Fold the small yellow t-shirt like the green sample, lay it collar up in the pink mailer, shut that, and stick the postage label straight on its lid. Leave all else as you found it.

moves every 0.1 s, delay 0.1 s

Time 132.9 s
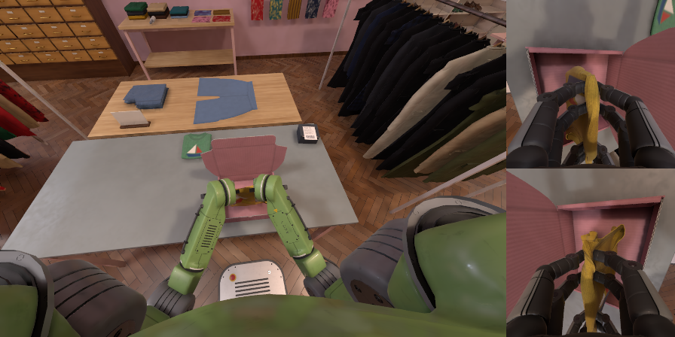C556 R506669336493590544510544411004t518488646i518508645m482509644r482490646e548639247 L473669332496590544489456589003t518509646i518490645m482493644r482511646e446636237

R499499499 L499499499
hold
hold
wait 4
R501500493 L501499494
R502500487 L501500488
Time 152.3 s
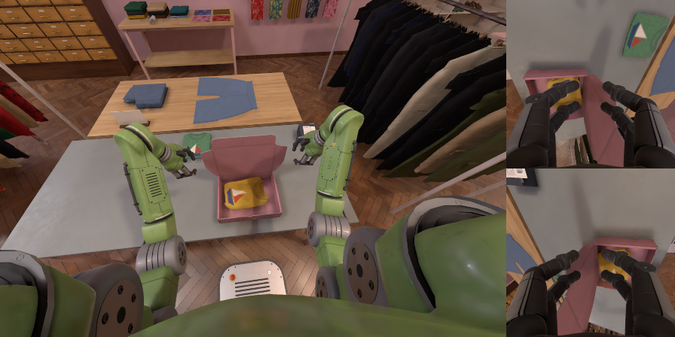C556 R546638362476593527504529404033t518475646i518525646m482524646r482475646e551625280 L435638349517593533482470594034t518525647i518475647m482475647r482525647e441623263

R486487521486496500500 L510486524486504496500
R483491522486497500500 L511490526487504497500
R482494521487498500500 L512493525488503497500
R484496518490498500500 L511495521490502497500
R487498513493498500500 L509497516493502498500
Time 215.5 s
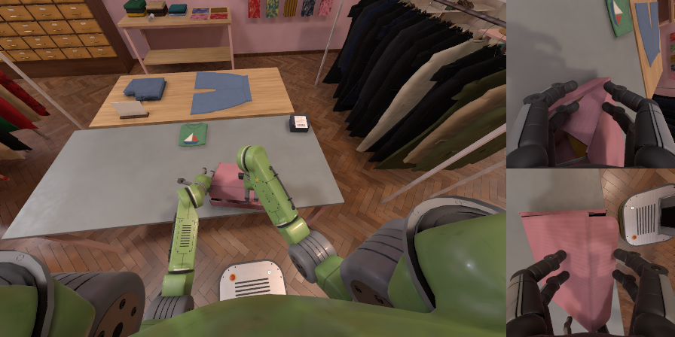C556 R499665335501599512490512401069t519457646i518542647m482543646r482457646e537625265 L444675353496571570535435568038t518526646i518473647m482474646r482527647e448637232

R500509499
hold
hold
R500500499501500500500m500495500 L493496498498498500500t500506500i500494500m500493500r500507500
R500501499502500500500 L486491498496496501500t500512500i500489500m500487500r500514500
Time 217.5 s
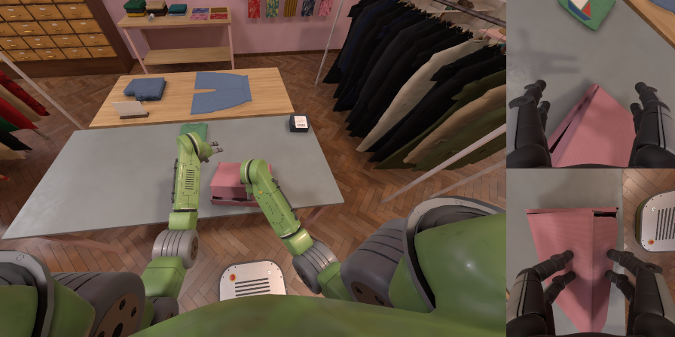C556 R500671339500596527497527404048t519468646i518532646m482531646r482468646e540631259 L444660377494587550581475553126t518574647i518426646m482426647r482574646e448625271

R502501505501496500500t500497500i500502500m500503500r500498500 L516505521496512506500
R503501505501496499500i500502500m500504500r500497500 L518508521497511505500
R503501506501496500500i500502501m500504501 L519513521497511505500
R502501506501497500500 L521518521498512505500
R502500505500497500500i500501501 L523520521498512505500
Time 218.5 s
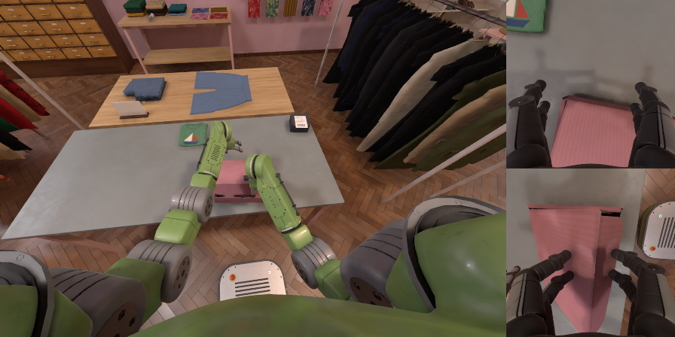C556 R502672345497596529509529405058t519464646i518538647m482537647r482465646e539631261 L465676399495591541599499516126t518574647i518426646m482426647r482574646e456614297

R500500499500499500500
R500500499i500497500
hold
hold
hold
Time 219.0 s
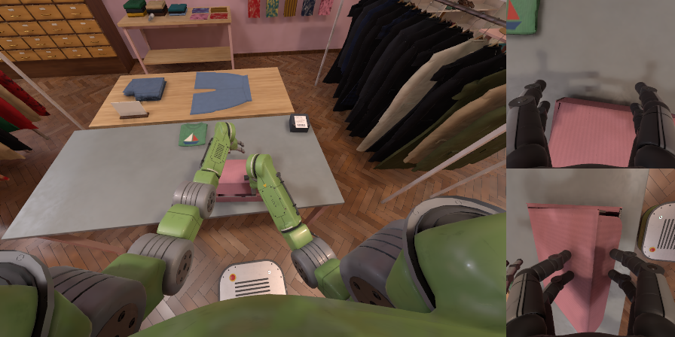C556 R502672346497596529510529405056t519464646i518536647m482536647r482465646e539631262 L467678401494591540599500513126t518574647i518426646m482426647r482574646e458613299

L500500500
hold
L499499500
hold
Ri500498499
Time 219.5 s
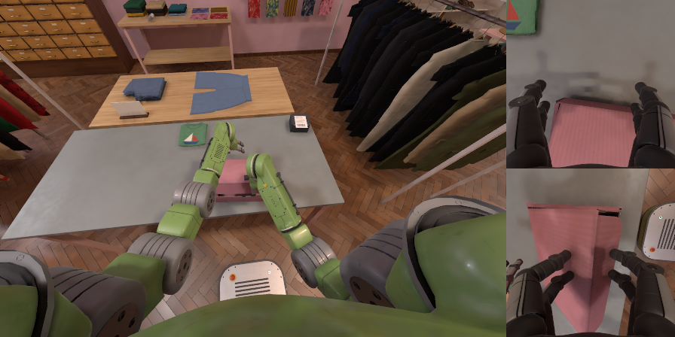C556 R502672346497596529510529405056t519464646i518536647m482536647r482465646e539631262 L467678401494591540599500514126t518574647i518426646m482426647r482574646e458613300

L500499498500501500500
L501501500
Ri500499500 L503505504501502500500
L504508507501504500500
L505511508501505500500
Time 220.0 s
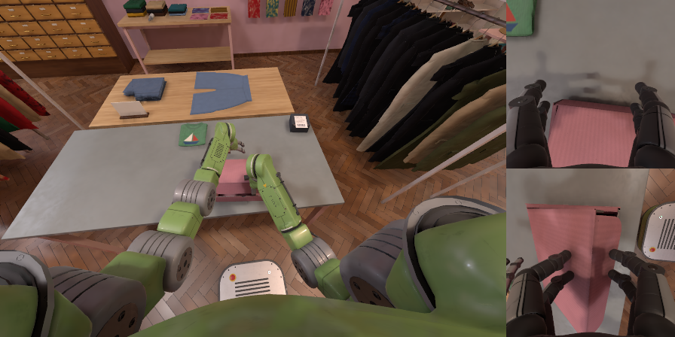C556 R502672346497596529510529405055t519464646i518535646m482536647r482465646e539631262 L468680403495591541599500511126t518574647i518426646m482426647r482574646e458612301

L506513507501505500500
Ri500499501 L507514505501505500500
L507515502501504500500
L507516499
L505514497
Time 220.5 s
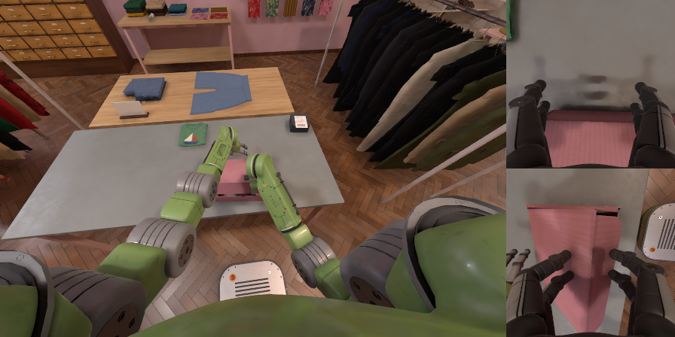C556 R502672346497596529510529405055t519464646i518536647m482536647r482465646e539631262 L471688406499591542600500503126t518574647i518426646m482426647r482574646e459610306

L503511495
L501506495
Ri500499500 L500502496
Ri500500501
Ri500501500 L500499499
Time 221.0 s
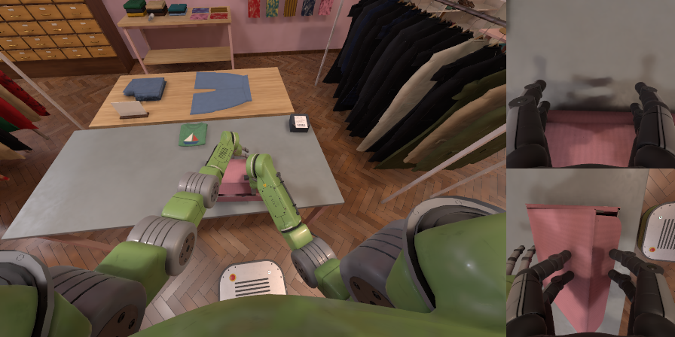C556 R502672346497596529510529405055t519464646i518535647m482536647r482465646e539631262 L472693404499591542600500503126t518574647i518426646m482426647r482574646e460611306

hold
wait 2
Ri500499500
L500498498
hold
hold
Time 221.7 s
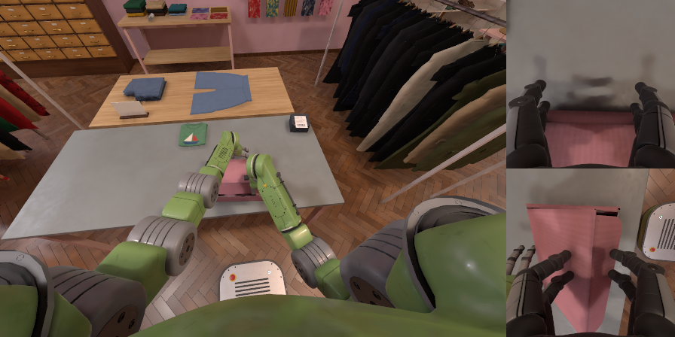C556 R502672346497596529510529405056t519464646i518536647m482536647r482465646e539631262 L472693404499591542600500503126t518574647i518426646m482426647r482574646e460611306

L500499498
hold
Rt500502501m500497500r500502501
R500500499502502501500t500505501i500499500m500495500r500505501
R501501499503503501500t500505500i500499500m500495500r500505500
R501503499505504500500t500503499i500495499m500495499r500505499
R501505499506506500500t500504499i500490499m500491498r500508498
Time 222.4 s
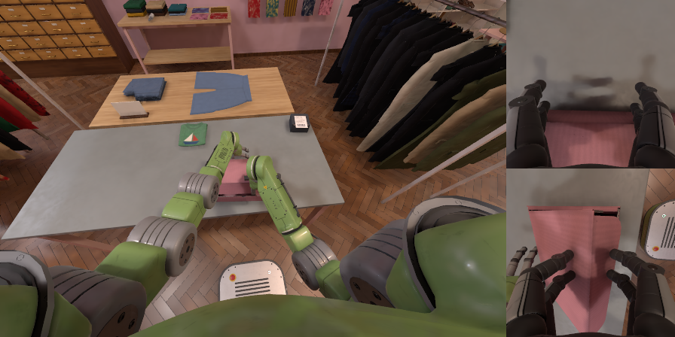C556 R502672346497595531508531405052t519468647i518536647m482533647r482467647e540632260 L473693404499591542600500503126t518574647i518426646m482426647r482574646e460611305

R501506499506505500500t500506499i500489499m500489498r500509498
R500506499507504500500i500492499
R501507499508503500500i500496499m500493499
R500507499509501501500
R500507499509500501500m500494499
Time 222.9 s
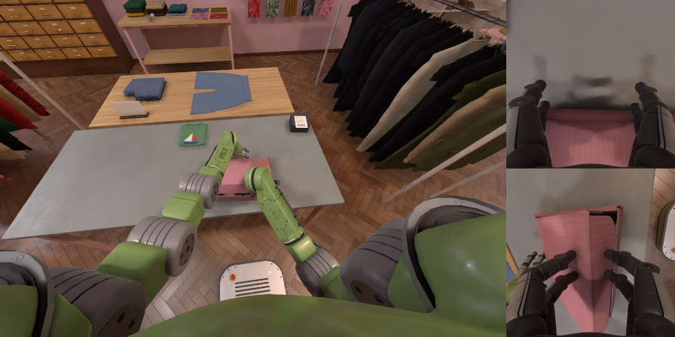C556 R503675346500590544500544410040t519472646i518528646m482529646r482473646e543635255 L473693404499591542600500503126t518574647i518426646m482426647r482574646e460611306

R500507498508500500500i500499500
R500506498507500500500r500503500
R499505499506500500500t500500499i500501500m500496499r500501500
Rt500499500m500499500r500499501
Rt500498500r500498500
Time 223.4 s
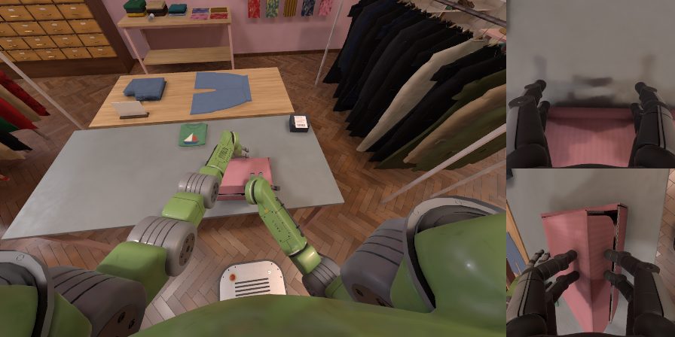C556 R502678346499583555500555417039t519473646i518528645m482528646r482474646e547637249 L472692404499591542600500503126t518574647i518426646m482426647r482574647e460611306

Rt500498501i500502501m500500501
Rt500498501i500503501m500501500r500498500
R500500500501500500500t500501501i500499501m500501501r500501501
R500500500503500500500t500503500i500496500m500495500r500504500
R500501500505500500500t500506499i500491499m500491499r500508499 Lm500501500
R500501501506500500500i500492498
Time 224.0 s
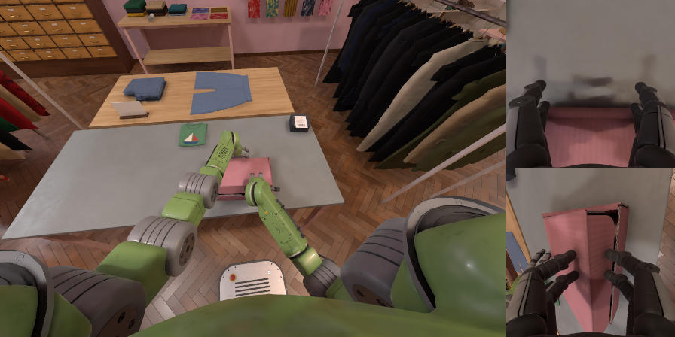C556 R502678346499582557500557418041t519472647i518529646m482529646r482473646e547637248 L473693404499591542600500503126t518574647i518426646m482426647r482574647e460611306

R500501501507500500500m500492498
R500502500507500500500
R499501500506500500500i500496499
R499501500504500500500i500497500
hold
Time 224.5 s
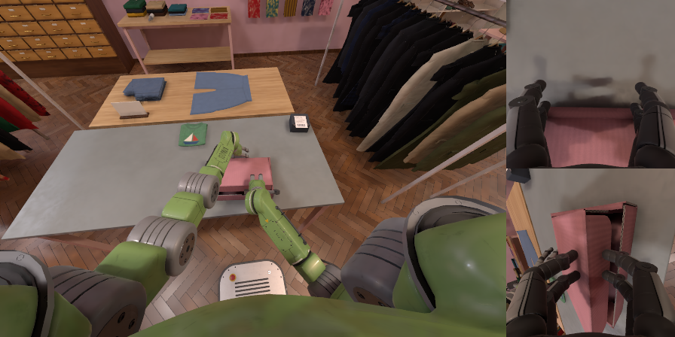C556 R502679347499575566501566425034t519474646i518525645m482526646r482475646e550638245 L472692404499591542600500503126t518574647i518426646m482426647r482574647e460611306

Ri500498500
Rm500496500r500504499
Rt500500499i500501500m500498500r500502499
R500505499m500499500r500501499
R500510497t500499500i500502501 Lm500499500
R499510496497500500500t500501500i500498500m500496499r500504499
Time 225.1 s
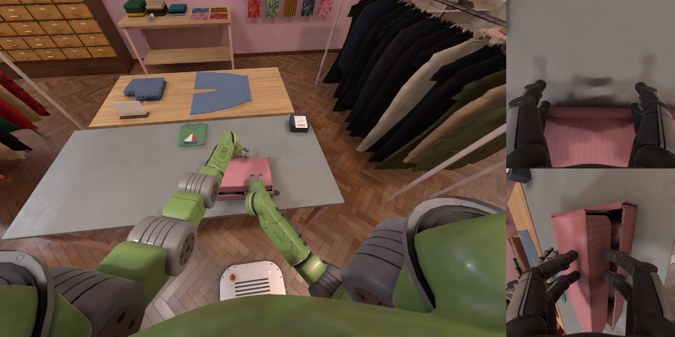C556 R502679347499574567501567426035t519474645i518525646m482526646r482475646e551639244 L472693404499591542600500503126t518574647i518426646m482426647r482574647e460611306

R499508496494500500500t500502500i500496499m500494499r500505499 Lr500501500
R500506498493500500500m500494499
R500504498492500500500 Lm500501500
R500502498491500500500
R500502499490500499500i500498500r500506499
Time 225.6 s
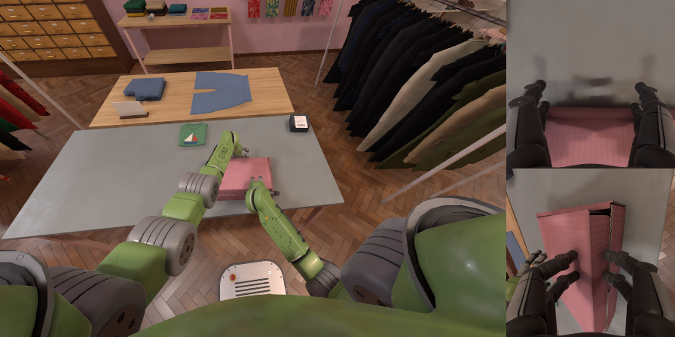C556 R502684345499581559501559419035t519474646i518525645m482526646r482475646e549638246 L472693404499591542600500503126t518574647i518426646m482425646r482574647e460611306

R500502499490500499500
R499502498491500500500i500498500r500505499
R500503498491500500500
R500503498491500500500
R500504498490500500500t500499500i500501500m500501500r500502500
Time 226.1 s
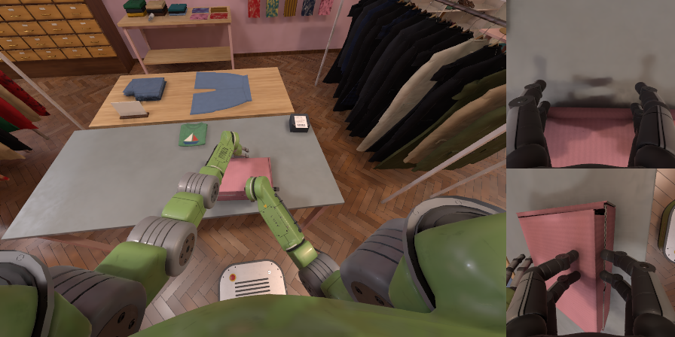C556 R502685344499590543501543410031t519476645i518522645m482522645r482476645e545637252 L473693404499591542600500503126t518574647i518426646m482426646r482575647e460611306

R500505498490500499500t500498500i500503500m500503500r500501500 Lr500499499
R500505498492500499500t500498501i500504501m500505501r500497501
R500506499493500500500r500497501
R500507499493500500500m500503501
R500506499495500500500r500498502 Lr500501500
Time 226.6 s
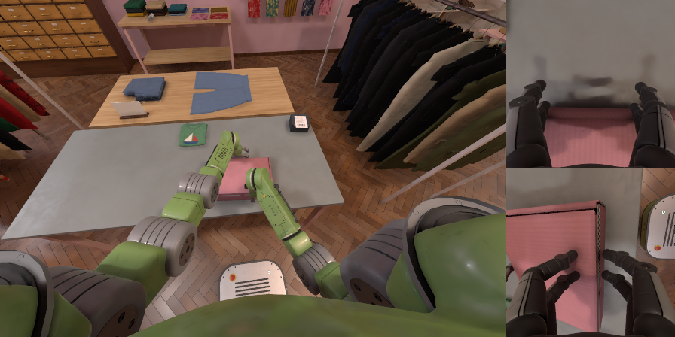C556 R502688343499596529501529404036t519474646i518525646m482525646r482474646e541636258 L473693404499591542600500503126t518574647i518426646m482426646r482573646e460611305

R500504499497500500500
Lr500501500
Rr500498501 Lr500501500
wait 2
R500502499 Lr500501500
hold
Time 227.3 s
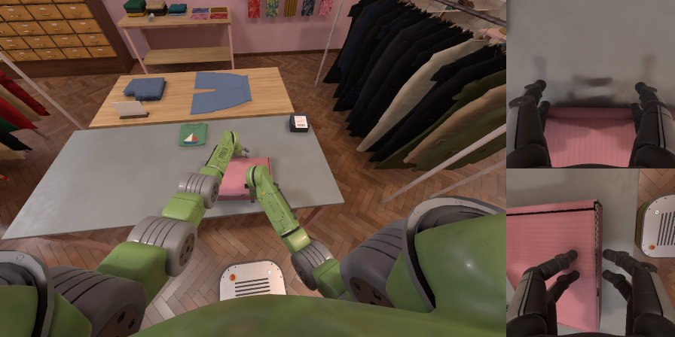C556 R502690343499597524501524403036t519473646i518526646m482526646r482474647e540636260 L473693404499591542600500503126t518574647i518426646m482426646r482574646e460611306

R500503500
hold
hold
Rr500498500
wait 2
R500501499
Lm500499501r500500501
R500502499
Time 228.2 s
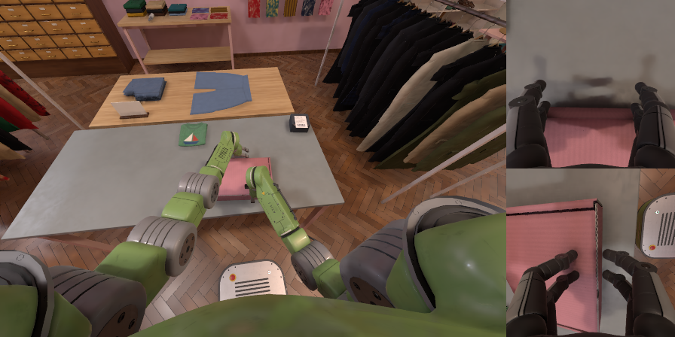C556 R502691343499597524501524403036t519473646i518526646m482526646r482473646e540636260 L473693404499591542600500503126t518574647i518426646m482426646r482575646e460611306

Lr500499500
hold
Lm500502500
Rr500499501
Lm500502500
L500498499t500497500i500503500m500503500r500497500
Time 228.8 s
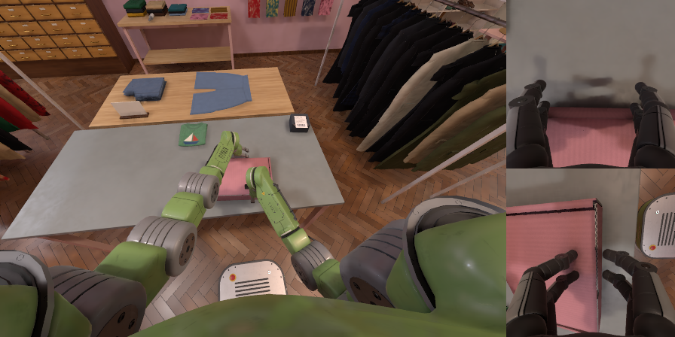C556 R502691343499597524501524403036t519473646i518526646m482526646r482473646e540636260 L473693404499591542600500503126t518574647i518426646m482426647r482574647e460611306

R500499499 L499490500t500491500i500509500m500508500r500492500
R500496499 L498481501t500488500i500512500m500511500r500488500
R500493499 L497474501t500489500i500511500m500510499r500489500
R499491499r500501499 L496470499t500492500i500511500m500510499r500489500
R499491499 L493470496500499500500t500494500i500511500m500510500r500489500
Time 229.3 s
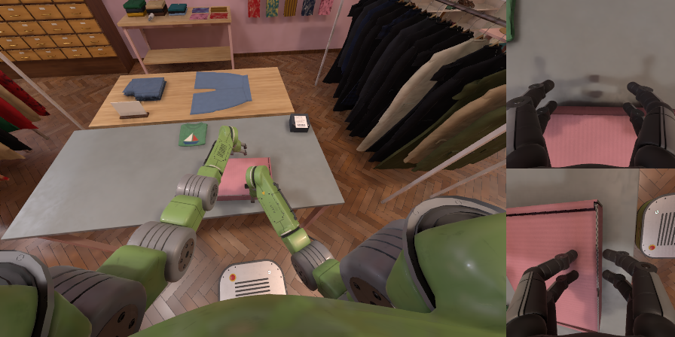C556 R502689343499597524501524403036t519473646i518526646m482526646r482472647e540636260 L472684405499591542600500503106t518561647i518439647m482439647r482561647e459611304

R500490499 L489471493499498500500t500495500i500511500m500511500r500489500
R500490499 L485473488498497500500t500495500i500511500m500512500r500489500
R500490499 L480475482498496500500t500494500i500511500m500511500r500489500
R500491499 L476478477498497500500t500492500i500512500m500511500r500489500
R500491499 L473479474498497500500t500491500i500512500m500512500r500489500
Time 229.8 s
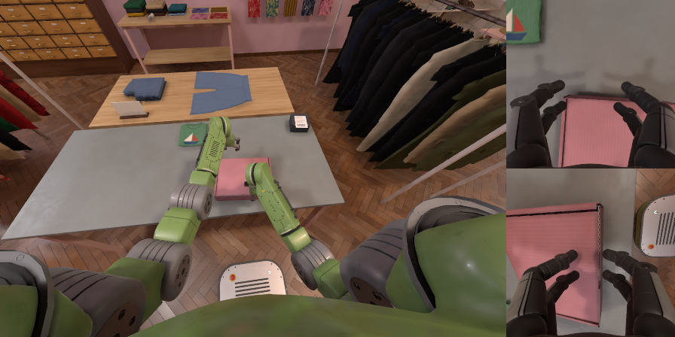C556 R502684343499597524501524403036t519473646i518526646m482526646r482474646e540635260 L464669399497591541600500507081t518552647i518455647m482455647r482545647e456612297

R500492500 L473481472498497500500t500491500i500512500m500512500r500488500
R500494500 L473483472498497500500t500491500i500512500m500512500r500488500
R500497499 L474486474498497500500t500492500i500512500m500512500r500488500
Re499501501 L475487475498498500500t500489500i500505500m500510500r500494500e491498484
L475488475498499500500t500488500i500506500m500506500r500494500
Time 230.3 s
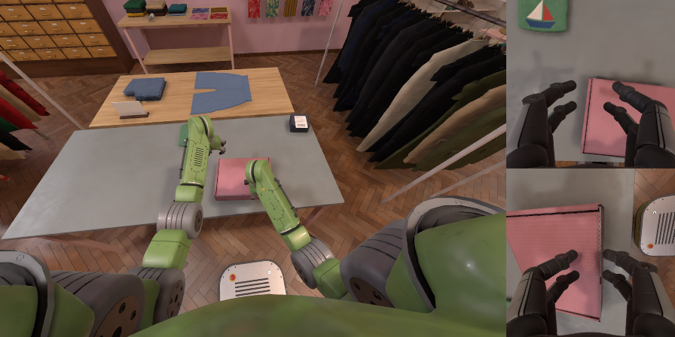C556 R503682343499597524501524403036t519473646i518526646m482526646r482473646e540634261 L449660385496592538599499512050t518538647i518472647m482472647r482528647e450616286

L476489475498500500500t500488500m500504500r500496500
L476489475498500501500t500496499i500508498m500507498r500492498
L475489474498500501500t500486496i500523492m500523492r500477492
L475490473498500500500t500498500i500502500m500501500r500498500
L475491473498499500500t500489498i500510497m500509497r500490497
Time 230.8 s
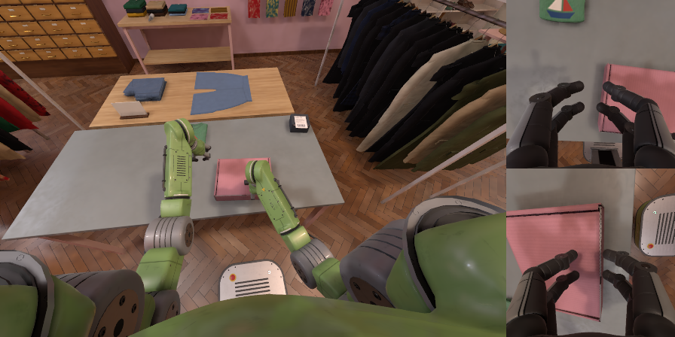C556 R503682343499597524501524403036t519473646i518526646m482526646r482473646e540635261 L436654371496593536599500512018t518522645i518487643m482488643r482513643e445617275

L475491473498499500500t500503502i500488504m500488504r500512504
L475492473498500500500r500509502
L475493472498500500500
L476495471497500500500
L477496473
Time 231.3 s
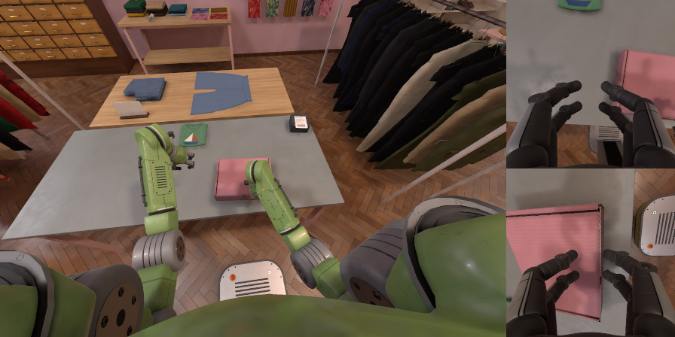C556 R503682343499597524501524403036t519473646i518526646m482526646r482473646e540635261 L422650357496594533599499513029t518523647i518478647m482478647r482522646e442617266

L478497475
L482498479
L487498483498500500500
L493499490
hold
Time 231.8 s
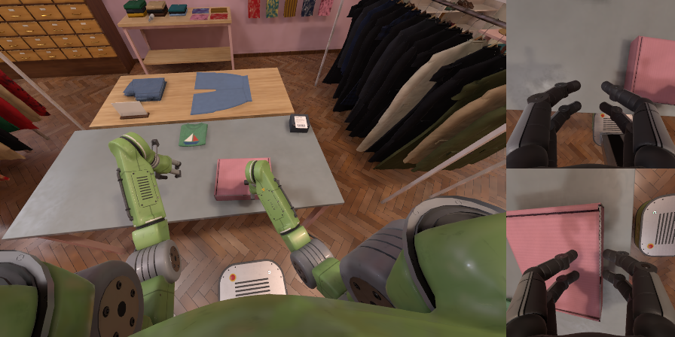C556 R503682343499597524501524403036t519473646i518526646m482526646r482473646e540635262 L413649346497595531599499513030t518523647i518477647m482478647r482523646e441616259

L501500499500500501500
hold
hold
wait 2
L501500500
hold
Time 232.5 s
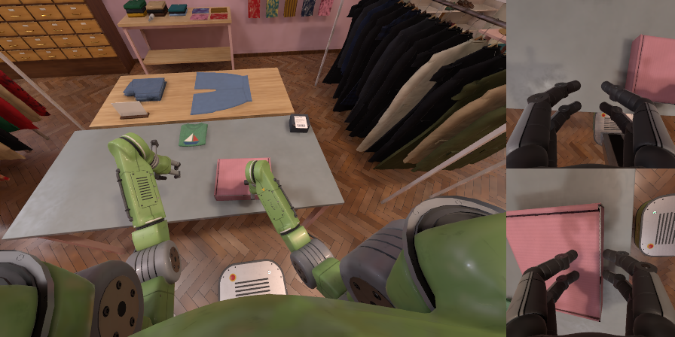C556 R503682343499597524501524403036t519473646i518526646m482526646r482473646e540635262 L412649345496595531599500513030t518523647i518477647m482478647r482523646e441616258

hold
hold
hold
B502494500
B506483500
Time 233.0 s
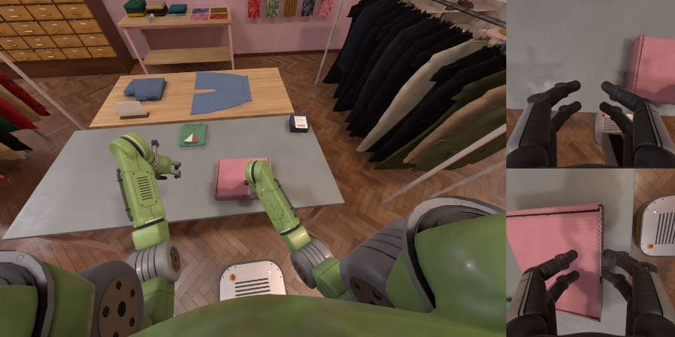C556 R503682343499597524501524403036t519473646i518526646m482526646r482473646e540635262 L413649346496595531599500513030t518523647i518477647m482478647r482523646e441616258

B510471501
B514461501
B517452501
B519445502
B520441502
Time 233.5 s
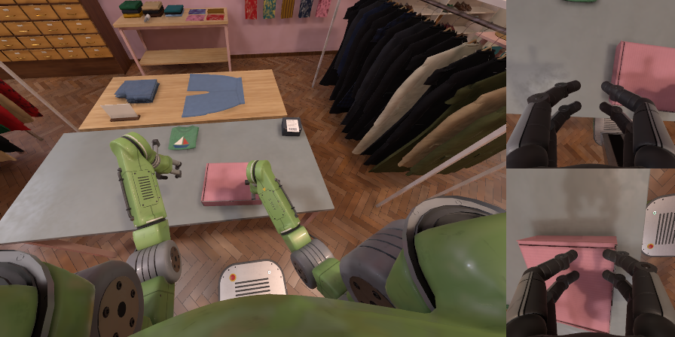C556 R504682344499597524501524403036t519473646i518526646m482526646r482473646e538635260 L414649346496595531599500513030t518523647i518477647m482478647r482523646e439616257

B521440502
B521442501
B519445501
B517451501
B514459501
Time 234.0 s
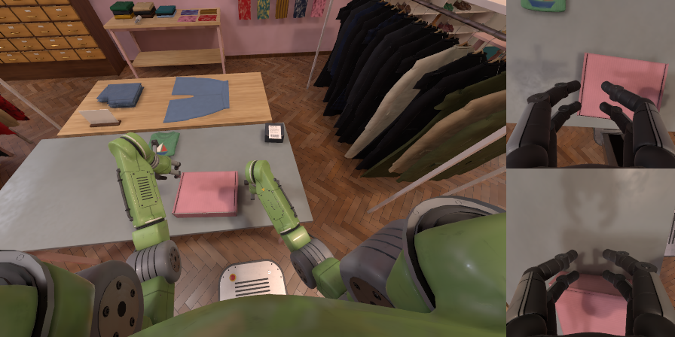C556 R502682343499597524501524403036t519473646i518526646m482526646r482473646e536635260 L412649345496595531599500513030t518523647i518477647m482478647r482523646e437616257

B511469501
B507480501
B503491501
hold
hold
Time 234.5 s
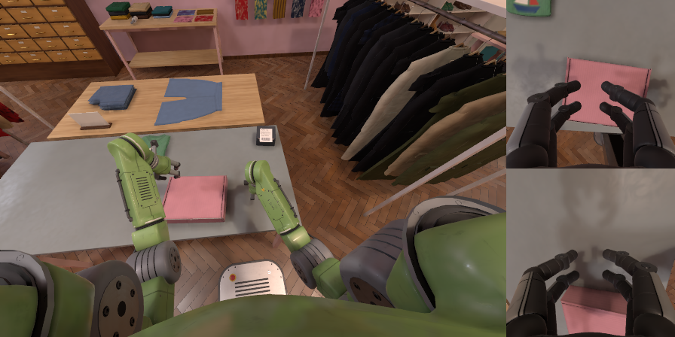C556 R501682343499597524501524403036t519473646i518526646m482526646r482473646e538635261 L411649345495595531599501513030t518523647i518477647m482478647r482523646e439616257

hold
hold
hold
hold
R501499499
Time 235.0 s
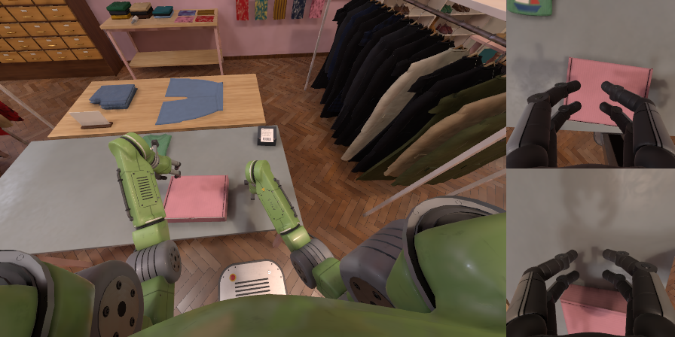C556 R503682343499597524501524403036t519473646i518526646m482526646r482473646e540635262 L413649346496595531599500513030t518523647i518477647m482478647r482523646e440616258

Re500503501 Le500502501
Re499505501 L499498498e499504502
Re499507502 Le499505503
Re498509503 Le498506504
Re498510503 Le498507504
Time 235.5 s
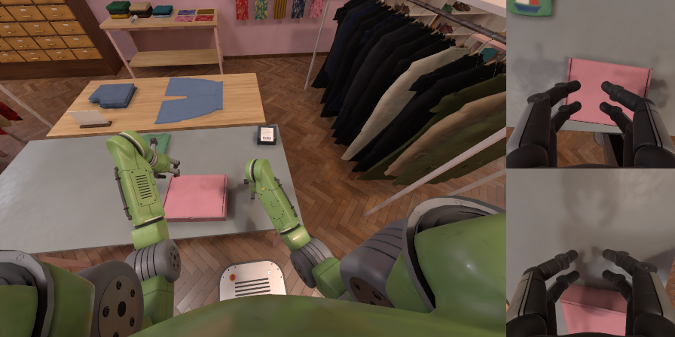C556 R503679343499597524501524403036t519473646i518526646m482526646r482473646e540634262 L413646346496595531599500513030t518523647i518477647m482478647r482523646e441615259

R501498500e498508503 Le498506503
Re498506503 Le499504503
Re499505502 Le499504502
Re499504502 Le499503502
Re499503502 Le499502502
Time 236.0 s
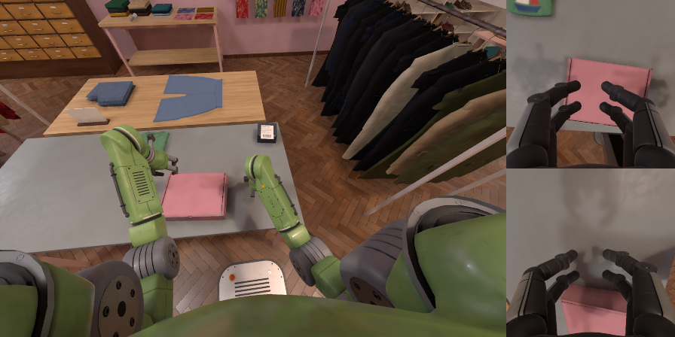C556 R502675343499597524501524403036t519473646i518526646m482526646r482473646e539634263 L412642346496595531599500513030t518523647i518477647m482478647r482523646e440614260

Re499502501 Le499501502
Re499501501 Le499501501
Re499501501 Le499501501
hold
hold
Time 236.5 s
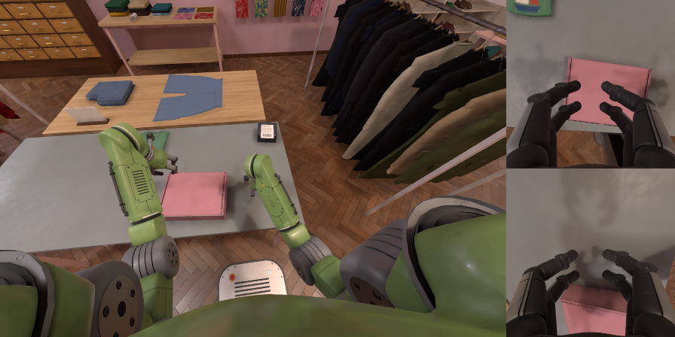C556 R503673343499597524501524403036t519473646i518526646m482526646r482473646e539634263 L412641346496595531599500513030t518523647i518477647m482478647r482523646e440613261

hold
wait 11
R502491505503500501500t500499500i500502500m500502500r500499500
R504482511506500501500
R506475516509500502500
R507471520510501502500t500499500
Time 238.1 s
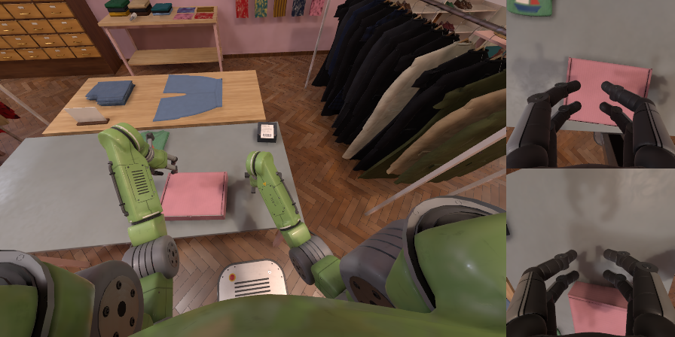C556 R504668347498595530501530405039t519473646i518527646m482528646r482473646e539634264 L412641346496595531599500513030t518523647i518477647m482478647r482523646e440613261

R508470525512501502500
R510470529513501501500
R510471531513502500500
R510472533513502499500
R511474534514502498500
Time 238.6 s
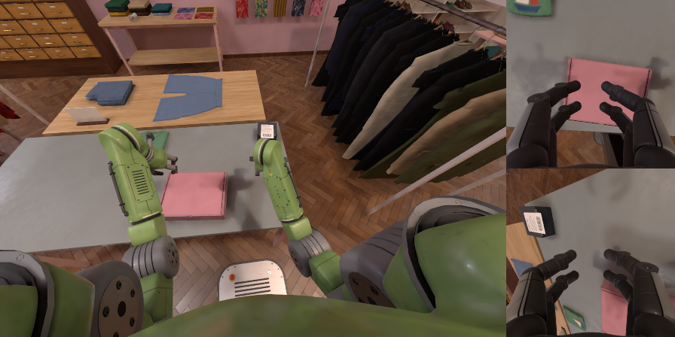C556 R508654361497588548498548412040t519472646i518528646m482528646r482473646e538632268 L412641346496595531599500513030t518523647i518477647m482478647r482523646e440613261

R512475535514502498500
R512477536514502499500
R512479537513502499500
R512482536512502499500
R511484534512502499500
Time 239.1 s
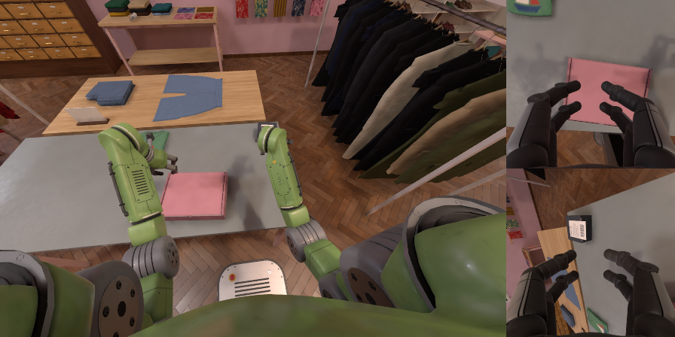C556 R514640382501573568497568427040t519472646i518528646m482528646r482473646e537632276 L412641346496595531599500513030t518523647i518477647m482478647r482523646e440613261

R510488528510502499500
R507492521508501499500
R504495511
R502499503502500500500
hold
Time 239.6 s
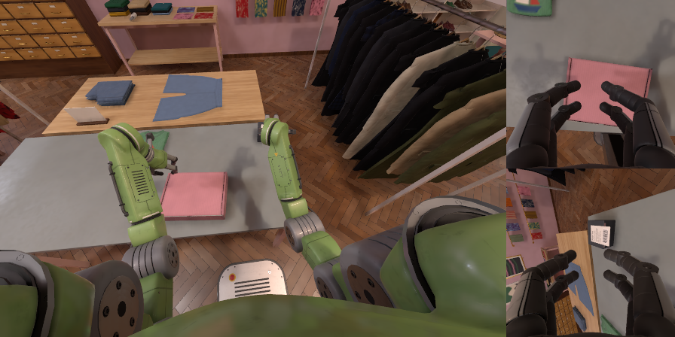C556 R519634396504562578497579438040t519472646i518528646m482528646r482473646e536631281 L412641345496595531599500513030t518523647i518477647m482478647r482523646e440613260

hold
hold
R500504499e500503500 L500504499e500504501
R500511499e500511500 L500511499e500512501
R500518499e500518500 L501518499e500518501
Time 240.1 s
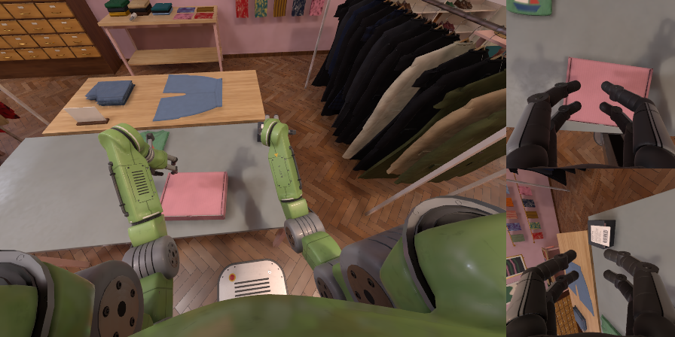C556 R519635396504561579497579439040t519472646i518528646m482528646r482473646e536631281 L412641345496595531599500513030t518523647i518477647m482478647r482523646e440613260

R501523499e500521499 L501523499e500522500
R501523499e500521499 L501523499e500522500
R501522498e500521500 L500522499e500521500
R500519498e500520501 L500519499e500520501
R500519499e500520501 L501519499e500520501
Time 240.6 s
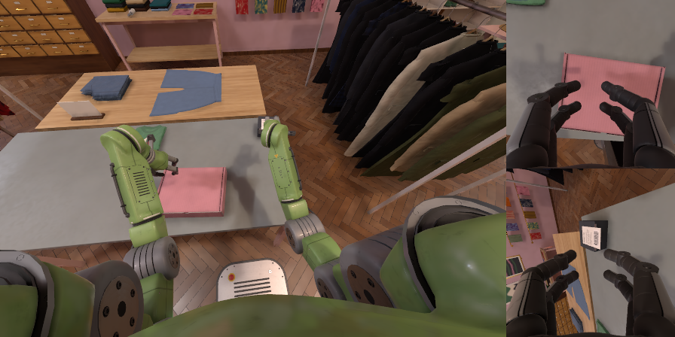C556 R519636396504562579497579439040t519472646i518528646m482528646r482473646e536632280 L412642345496595531599500513030t518523647i518477647m482478647r482523646e440614260

R500520499e500520501 L501519499e500520501
R501519499e500520501 L501519499e500520501
R501517499e499519502 L500517499e499519502
R501512499e499517504 L500512499e499516503
hold
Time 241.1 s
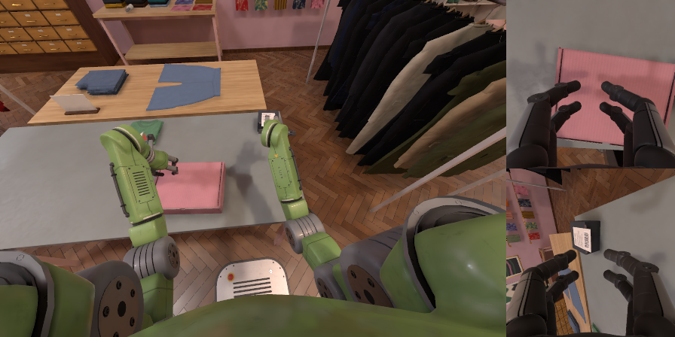C556 R519636396504562579497579439040t519472646i518528646m482528646r482473646e536631281 L412642345496595531599500513030t518523647i518477647m482478647r482523646e440613260

hold
hold
hold
hold
R500505503502500500500
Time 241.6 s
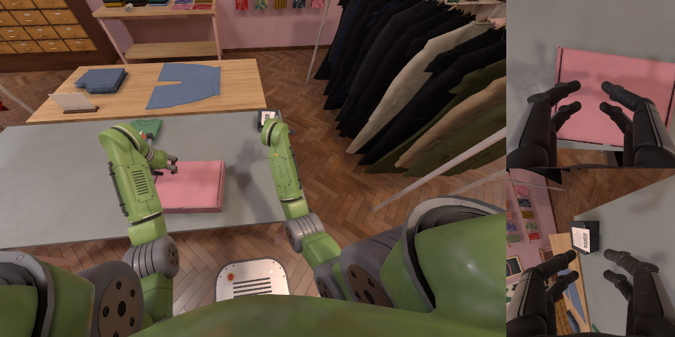C556 R519635396504561579497579439040t519472646i518528646m482528646r482473646e536631281 L412641345496595531599500513030t518523647i518477647m482478647r482523646e440614261

R500510507505500500500
R501515510507500500500
R501517512509500500500
R501518513510500499500
R501518514510500499500
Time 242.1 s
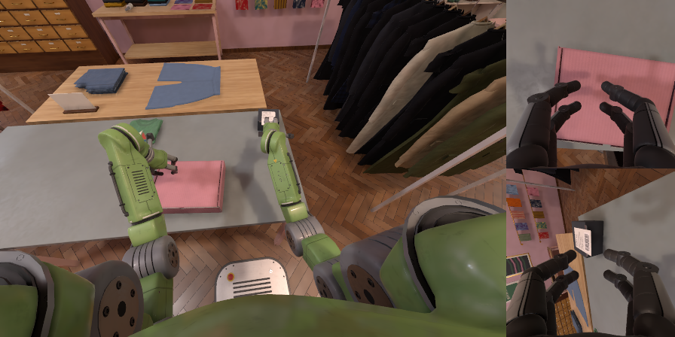C556 R519642402505552585497585448040t519472646i518528646m482528646r482473646e537634279 L412641345496595531599500513030t518523647i518477647m482478647r482523646e440614260

R501518515510500500500
R501517515510500500500
R502517515510500500500
R502515514509500500500
R502513512508500500500
